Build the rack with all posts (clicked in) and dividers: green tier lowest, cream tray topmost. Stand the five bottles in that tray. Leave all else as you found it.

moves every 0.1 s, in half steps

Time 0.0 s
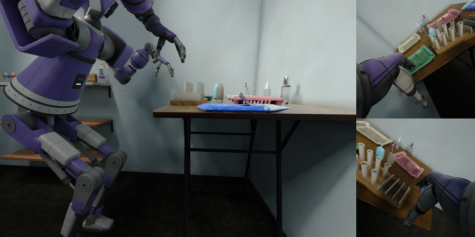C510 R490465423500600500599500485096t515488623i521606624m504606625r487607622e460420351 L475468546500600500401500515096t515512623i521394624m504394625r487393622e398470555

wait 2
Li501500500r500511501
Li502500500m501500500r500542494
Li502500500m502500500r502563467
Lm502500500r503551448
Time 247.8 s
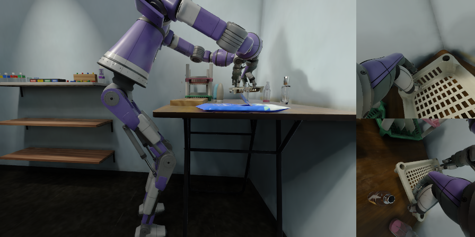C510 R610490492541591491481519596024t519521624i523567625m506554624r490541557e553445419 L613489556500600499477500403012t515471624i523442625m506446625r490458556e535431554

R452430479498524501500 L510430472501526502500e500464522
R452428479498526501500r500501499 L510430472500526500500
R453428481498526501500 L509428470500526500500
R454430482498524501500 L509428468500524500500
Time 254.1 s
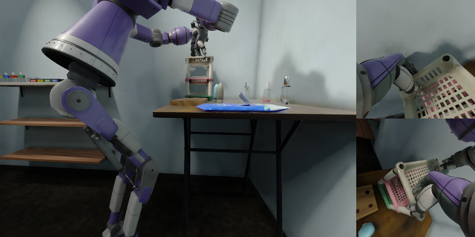C510 R540445513534594493467519592023t520522624i523567625m506554624r490542556e547422429 L535446577493600496491496400011t515471624i523442625m506446625r490457556e461407543

R502520499 L502518499
R500522500 L500520500
R499520498 L500520500
R499516498497498499500 L500516500
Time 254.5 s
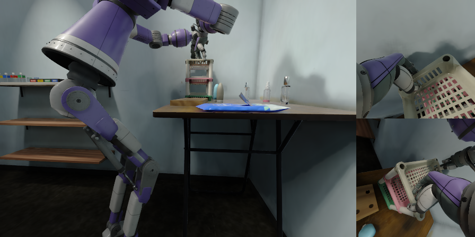C510 R540449513534594494466519592023t520522624i523567625m506553624r490542556e547425428 L535450576493600496491496401011t515471624i523442625m506447625r490457556e461409543

hold
hold
hold
hold
R502504499500500500500r500501499 Lt501489497i500504499m500504498
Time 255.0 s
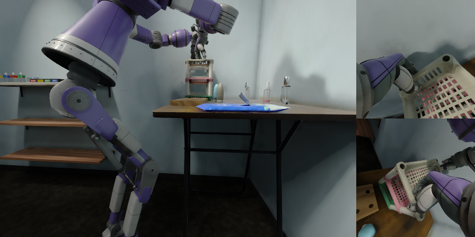C510 R540449513535594494466519592023t520522624i523567625m506553624r490542556e547425428 L535451576493600496491496400011t515471624i523442625m506446625r490457556e461410543

R502502499t496508498i500501500m500503500r500500502 Lt500496499i500501499m500501499
Rt496498500i500509501m500518502r500499505 L500498500t500501500i500499500m500499500
R500502500497500499500t495490500i500514501m501523502r500496507 Lt500501500m500499500
Rt496488500i501513500m500520501r500498507 L502498499500500500500t500502500i500499500m500499500
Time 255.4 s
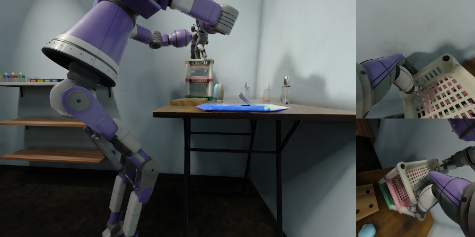C510 R540449513535594494466519592043t516517625i523578626m507572626r490540562e547425428 L535450576493600497491496400015t515472624i523440625m506444626r490457556e461410543

R501496502t497490500m500514500r500499505 Lt500503500i500498500m500498500
R500496500t499496500i500502500 L500498500t500506500i500493500m500493499r500501501
R500494500t500499500 L500494500t500510500i500488500m500485499r500501505
R500478500t500501500 L500478500t500510500i500487500m500481499r500503507
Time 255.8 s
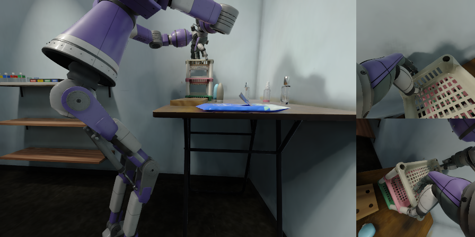C510 R540448513535593494466519592056t515511624i524582625m507582625r490540566e547425428 L535449576493600496491496400033t514480624i524431625m506433625r490458559e461409543

R502458499500502500500 L497458499t500506500m500487500r500502507
R514452492503508501500 L478444488500504500500t501501500r500501505
R529460486503516503500 L453442476501508497500e448478537
R550478479506526504500 L430446466502510495500e420484548
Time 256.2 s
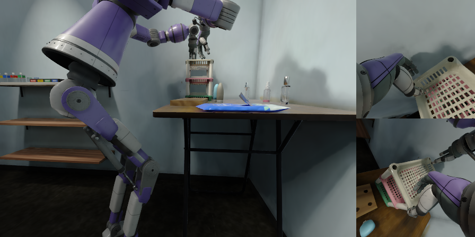C510 R544440511533594493473517595055t515511624i524582625m507582625r490540566e548421428 L529438573494600498488497401043t515483624i524425625m506424625r490459565e456405546

R563492474506532504500 L417456461500512496500t500499500r500500501
R572504470507536506500 L410458455500514496500e405488542
R573510468509536505500 L410462455500514496500e402466534
R571514468508536503500 L413462456500514496500e404446525
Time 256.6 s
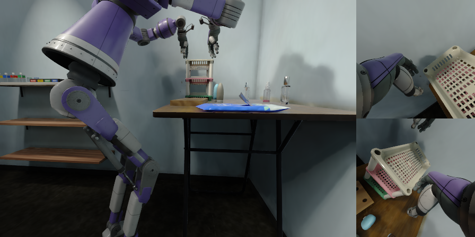C510 R559440505527596490497511599055t515511624i524582625m507582625r490540566e550421420 L511430564498600500478500402043t515482624i524425625m506424625r490460566e437402555

R568518470508536503500 L418466458498512496500e414456516
R568524472509536505500e503510466 L432474466499510498500e430474509
R567526472509534505500 L451482477499506498500
R568528472509536505500 L476488488
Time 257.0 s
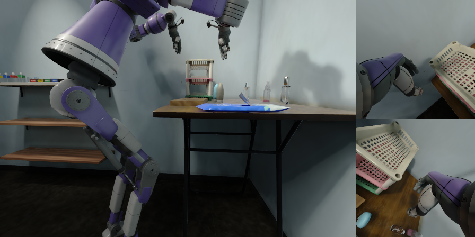C510 R573445499521597490522506597055t515511624i524582625m507582625r490540566e550423413 L499424558501600501472501404043t515482624i524425625m506424625r490460566e423395557

R569538469507536506500 L491500495498502501500
R569536469506536504500
R569534469508536503500
R571536468508538503500
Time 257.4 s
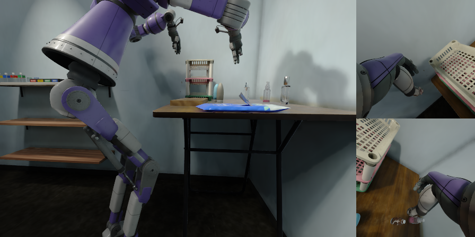C510 R587453493515598490547502588055t515511624i524582625m507582625r490540566e550427408 L498425558501600500471500404043t515482624i524425625m506424625r490460566e421396557

R569534469509536505500
R571536468509536505500
R569536469508536503500
R569536469508536503500
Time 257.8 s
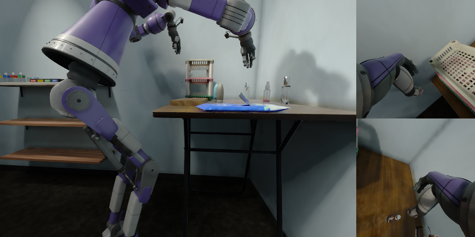C510 R601460487508599493568500573055t515511624i524582625m507582625r490540566e549430407 L498425558501600500471500404043t515482624i524425625m506424625r490460566e422395557

R571534468508536503500
R571536468508536503500
R569536469509536505500
R569536469509538505500
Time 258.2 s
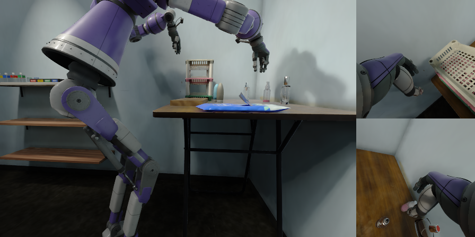C510 R616467480503600497585499553055t515511624i524582625m507582625r490540566e548431409 L498425558501600500471500404043t515482624i524425625m506424625r490460566e422395557

R566534471506536504500
R547538478505526502500
R530534488503514501500
R513526495502506499500
